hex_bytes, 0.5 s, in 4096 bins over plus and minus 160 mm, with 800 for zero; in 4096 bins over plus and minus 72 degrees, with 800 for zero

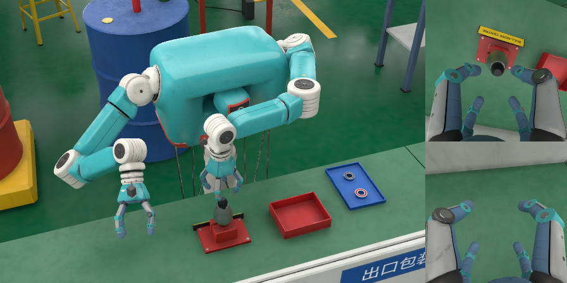R -238 1066 918, 7 71 -70, -79 47 40, 89, tips 0 -51 123, 51 0 123, 0 51 123, -51 0 123. L -12 1081 1089, 0 100 0, 21 0 98, 63, tips 0 38 124, 38 0 123, 0 -38 123, -38 0 123. Base. Camera 1304, -2 64 77, 100 4 0

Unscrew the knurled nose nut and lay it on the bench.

80882487B7C07F38414A38008008008008008008008008008008008007FE8008228008008007F28008008008008008008008008008008008007FF8007FF
